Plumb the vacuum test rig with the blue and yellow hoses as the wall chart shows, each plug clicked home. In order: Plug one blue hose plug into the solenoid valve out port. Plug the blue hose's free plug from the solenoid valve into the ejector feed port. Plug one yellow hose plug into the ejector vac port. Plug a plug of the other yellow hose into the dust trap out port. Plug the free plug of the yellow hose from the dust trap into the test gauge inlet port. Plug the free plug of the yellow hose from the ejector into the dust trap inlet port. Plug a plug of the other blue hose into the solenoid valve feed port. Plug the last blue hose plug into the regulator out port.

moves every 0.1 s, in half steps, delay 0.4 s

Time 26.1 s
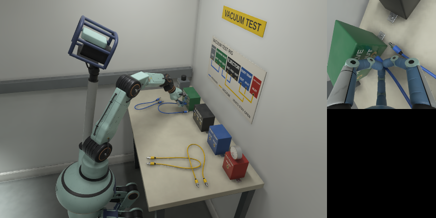C534 R543717594559579516424561479003t500496628i510507633m490507633e459644516

Rt500502499
hold
Ri484491488
R502502500
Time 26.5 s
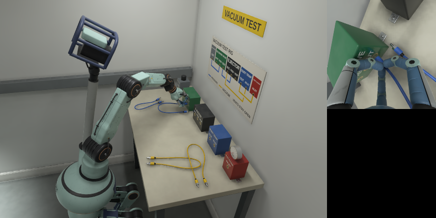C534 R543717595558580516423561479002t500496628i510505633m490505633e459644516

hold
Rm517492487
Rt500504498
hold
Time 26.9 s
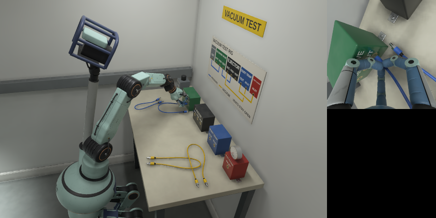C534 R543717595559580516423561479002t500495628i510505633m490505633e459644516

R500500500m517492487
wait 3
Rt500504498i485493488m516493487
Rt500498500i491497493m509497492
Rt500491503i501502497m499502497
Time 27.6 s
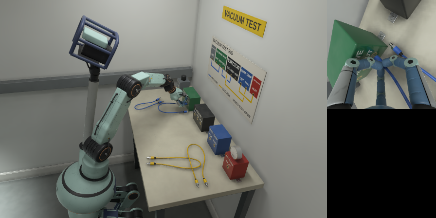C534 R543718595559579516423561479002t500494629i510504634m490504634e459644516

Rt500488504i506505499m494505499
R502500500t500488504i507506499m494506499
Rt500491503m494505500
Rt500496501m498502500
Ri500500501
Rt500496502
R504498501
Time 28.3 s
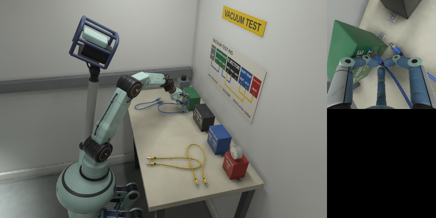C534 R543718595559579516424561479018t500484632i515509632m485509632e459644516

R504496501
R500490500t500495503
R492482498
R484474496t500495503
R477472494500500500500t500498501
